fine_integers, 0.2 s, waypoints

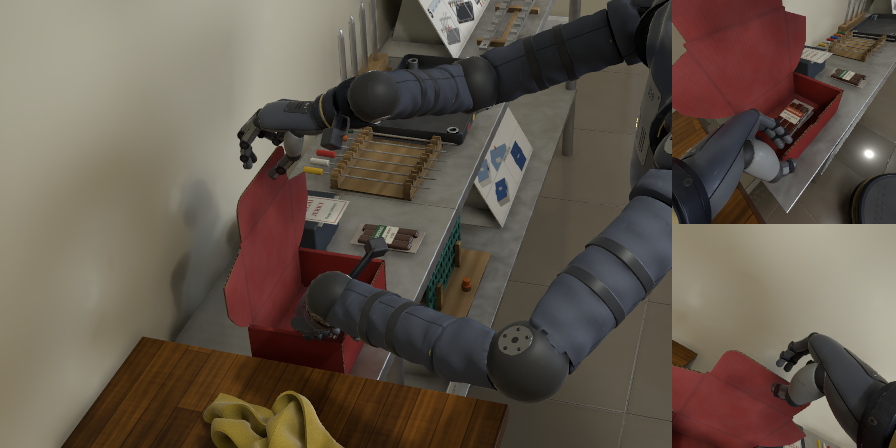R 682 27 312, 43 -8 -90, 88 -16 44, 24, tips 15 28 124, 24 66 125, 6 66 125, -10 40 66, -22 39 60. L 553 138 88, -30 -33 -90, -78 62 4, 23, tips 15 -28 124, 24 -65 126, 6 -65 125, -10 -40 67, -22 -39 60. Camera 293 1419 1182, 16 -81 -57, -99 -15 -7
68166,2665,31174,21210,17659,4053,2362,1514,2753,12449,2368,6615,12532,629,6616,12491,-990,3962,6613,-2157,3906,6018,55303,13798,8820,11833,-24318,2310,2274,1521,-2762,12443,2373,-6540,12594,586,-6532,12517,-1001,-4011,6654,-2155,-3944,5988

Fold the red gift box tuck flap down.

68168,2648,29574,21289,17684,4050,1428,1516,3275,12443,2368,6211,12524,629,6197,12504,-990,4064,6611,-2072,3881,5970,55111,13754,7620,11843,-24326,2343,2278,1532,-2747,12446,2296,-6568,12551,585,-6539,12522,-987,-4014,6692,-2110,-3968,5997
